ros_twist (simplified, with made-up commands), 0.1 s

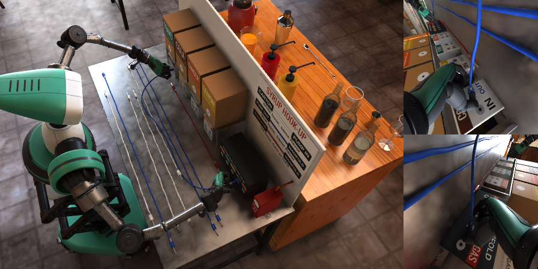R 633 -377 848, 84 -9 -53, -1 98 -18, 16, tips 17 25 107, 17 69 108, 6 44 74, -10 40 66, -22 40 58. L 638 388 856, 84 8 -54, 1 99 17, 16, tips 17 -25 106, 17 -69 108, 7 -43 74, -10 -40 65, -21 -39 59. Base. Camera 249 -897 2192, 23 51 -83, 91 -42 0

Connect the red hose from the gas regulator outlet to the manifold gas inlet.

right_twist: {linear: {x: 0.008, y: 0.000, z: 0.001}, angular: {x: 0.00, y: 0.00, z: 0.00}}
right_gripper: {position: 0.015}
right_thumb: {thumb_x: 0.000, thumb_y: 0.000, thumb_z: 0.000}
right_index: {index_x: 0.000, index_y: 0.000, index_z: 0.000}
right_middle: {middle_x: 0.000, middle_y: 0.000, middle_z: 0.000}
right_ring: {ring_x: 0.000, ring_y: 0.000, ring_z: 0.000}
right_little: {little_x: 0.000, little_y: 0.000, little_z: 0.000}
left_twist: {linear: {x: 0.006, y: -0.002, z: 0.002}, angular: {x: 0.00, y: 0.00, z: 0.00}}
left_gripper: {position: 0.015}
left_thumb: {thumb_x: 0.000, thumb_y: 0.000, thumb_z: 0.000}
left_index: {index_x: 0.000, index_y: 0.000, index_z: 0.000}
left_middle: {middle_x: 0.000, middle_y: 0.000, middle_z: 0.000}
left_ring: {ring_x: 0.000, ring_y: 0.000, ring_z: 0.000}
left_little: {little_x: 0.000, little_y: 0.000, little_z: 0.000}
cmd_vel: {linear: {x: 0.000, y: 0.000}, angular: {z: 0.00}}
